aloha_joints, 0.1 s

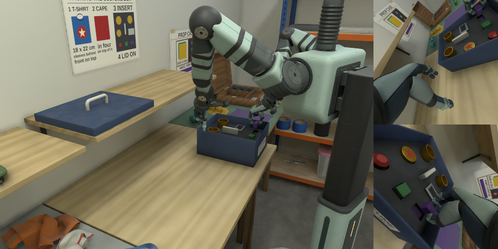R joints 109 13 42 134 54 51 -4, 389 -114 141, 7 -19 -98, 92 38 0, 15, tips 13 24 104, 20 52 105, 5 52 105, -9 36 47. L joints 150 43 -6 136 -1 13 -68, 399 242 221, 0 0 -100, -84 54 0, 66, tips 13 1 105, 20 -78 105, 5 -79 105, -8 -34 55. Torso joints 840. Base. Camera -419 999 693, 71 -59 -39, -64 -77 0
[2.623, 0.754, -0.106, 2.367, -0.024, 0.225, -1.186, 0.82, 0.013, 0.001, 0.105, 0.020, -0.078, 0.105, 0.005, -0.079, 0.105, -0.008, -0.034, 0.055, 1.901, 0.225, 0.730, 2.334, 0.947, 0.885, -0.068, 0.19, 0.013, 0.024, 0.104, 0.020, 0.052, 0.105, 0.005, 0.052, 0.105, -0.009, 0.036, 0.047, 0.840, 0.000, 0.000, 0.000]

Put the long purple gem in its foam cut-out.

[2.623, 0.754, -0.106, 2.367, -0.024, 0.225, -1.186, 0.83, 0.013, 0.000, 0.105, 0.020, -0.078, 0.105, 0.005, -0.079, 0.105, -0.008, -0.034, 0.056, 1.885, 0.222, 0.722, 2.325, 0.938, 0.900, -0.077, 0.01, 0.014, 0.036, 0.101, 0.019, 0.047, 0.103, 0.005, 0.045, 0.102, -0.009, 0.036, 0.047, 0.840, 0.000, 0.000, 0.000]
